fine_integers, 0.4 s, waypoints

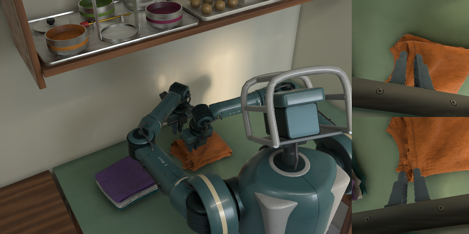R 482 70 102, 34 3 -94, 14 -99 2, 12. L 604 83 104, 19 0 -98, 13 -99 2, 13. Base. Camera -548 514 1075, 75 -28 -59, -38 -93 -4
48174,6967,10237,-30812,-2241,-5360,1248,60352,8314,10352,31123,2053,2924,1340,0,0,0

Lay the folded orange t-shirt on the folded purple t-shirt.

48244,6796,10184,-30837,-2245,-5373,1548,60364,8050,10226,31102,2039,2940,1340,-3,-7,-1
